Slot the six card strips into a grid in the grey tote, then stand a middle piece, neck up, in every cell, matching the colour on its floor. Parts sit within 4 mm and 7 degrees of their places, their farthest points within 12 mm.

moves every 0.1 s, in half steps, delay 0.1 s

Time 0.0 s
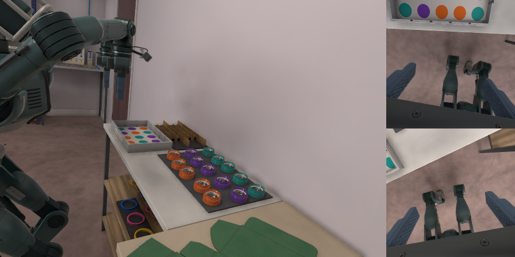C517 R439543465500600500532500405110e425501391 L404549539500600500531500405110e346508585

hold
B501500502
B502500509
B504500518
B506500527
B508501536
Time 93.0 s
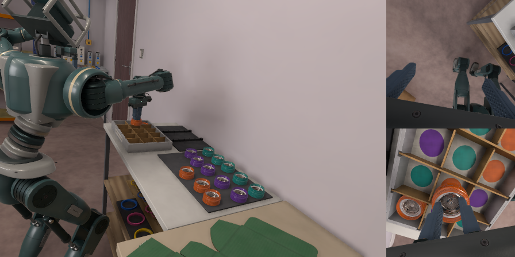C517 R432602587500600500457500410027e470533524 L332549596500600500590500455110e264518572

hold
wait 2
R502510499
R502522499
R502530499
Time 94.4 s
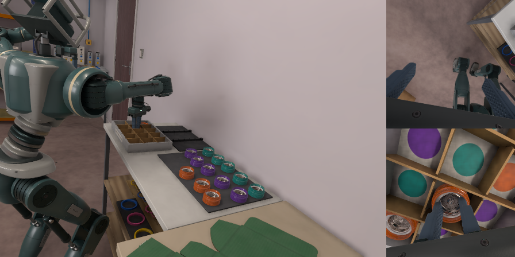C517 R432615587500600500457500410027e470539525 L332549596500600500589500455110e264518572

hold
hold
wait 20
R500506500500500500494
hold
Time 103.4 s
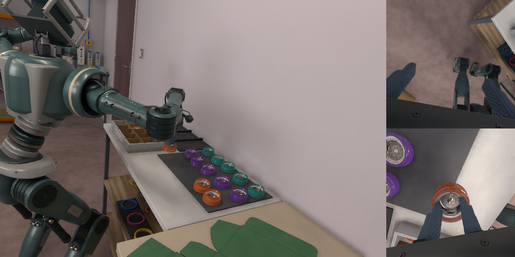C517 R483597506500600499458500409028e484550431 L332549596500600500589500455110e264518572

R420500582
R420500582
R419500580
R421500581503500500500e519458617
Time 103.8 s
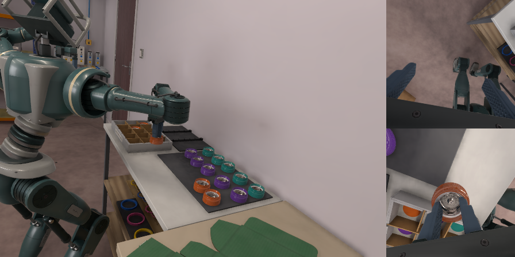C517 R466598523500600499458499409028e492542452 L332549596500600500589500455110e264518572

R420500582
R421498581
R421500581
R421500581e479474622
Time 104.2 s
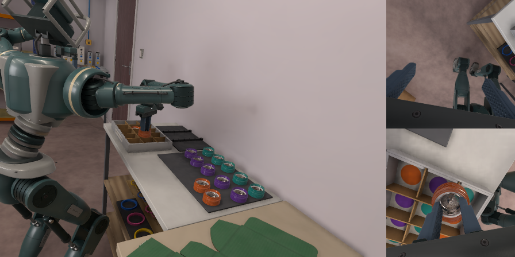C517 R449598539500600500458500409028e493535479 L332549596500600500589500455110e264518572

R421500581e469474616
R423498579
R425500575
R437506562
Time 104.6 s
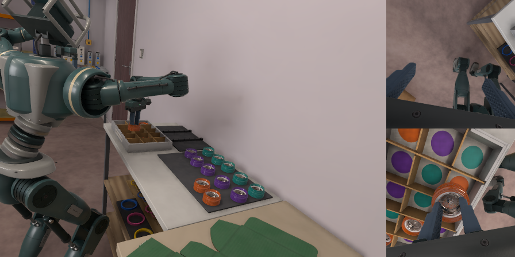C517 R433598556500600500458500409028e485531502 L332549596500600500590500455110e264518572

R451510548
R470516530
R486520517
R495516507
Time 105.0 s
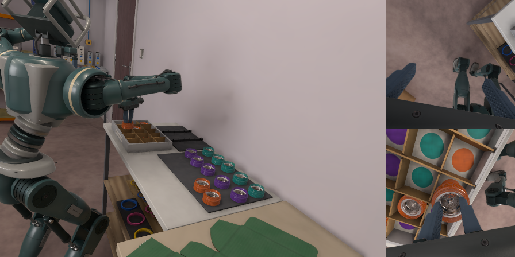C517 R426601563500600500458500409028e480532512 L332549596500600500589500455110e264518572

hold
hold
hold
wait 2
R502510499
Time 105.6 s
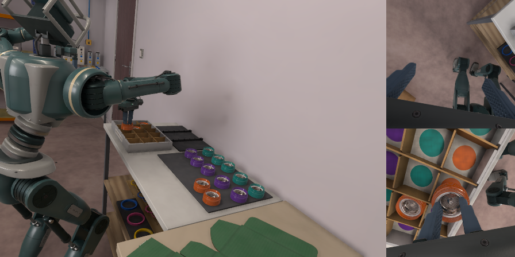C517 R425602563500600500458500409028e480533512 L332549596500600500589500455110e264518572

R503522497
R502530496
R500530500
R500536500
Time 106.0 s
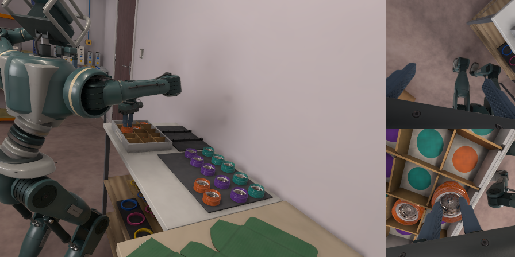C517 R426607563500600500458500409028e480536513 L332549596500600500590500455110e264518572

R500542500
R500540500
R500530500
R500516500
